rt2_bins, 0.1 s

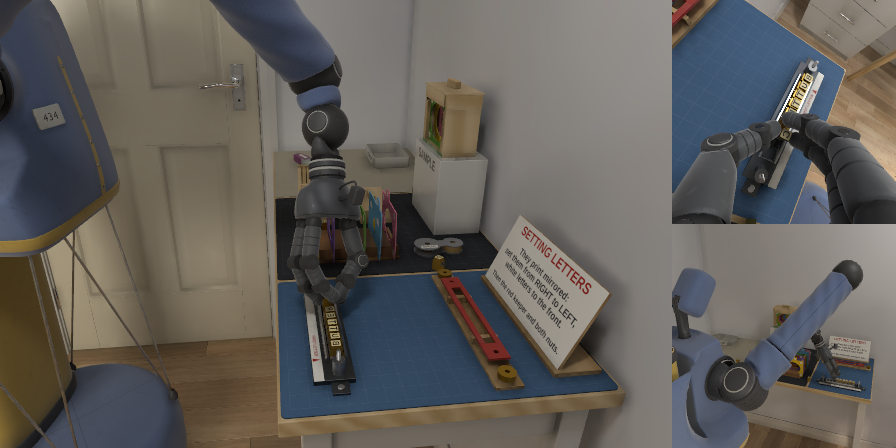R 739 -331 58, 7 -50 -86, -81 -54 24, 5, tips 0 -15 176, 15 7 176, -15 17 178. Base. Camera 793 -1012 481, -6 91 -41, 100 7 0

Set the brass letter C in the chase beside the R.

0 128 127 127 128 128 128 255 128 127 128 128 128 128 128 129 128 128 128 128
